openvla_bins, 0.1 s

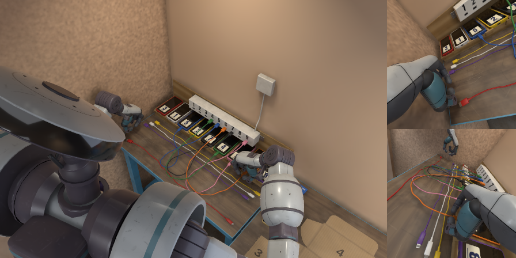R 208 201 1383, -7 69 72, -66 -58 49, 4, tips 26 40 134, 27 74 136, 9 54 89. L -294 -5 1557, -8 73 68, -54 54 -65, 4, tips 24 -41 133, 27 -76 135, 9 -54 93. Base. Camera 1177, -1 -69 -72

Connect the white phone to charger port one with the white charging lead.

128 128 128 128 128 128 11 128 128 128 128 128 128 128 128 128 128 128 128 128 128 128 9 128 128 128 128 128 128 128 128 128 128 128 128
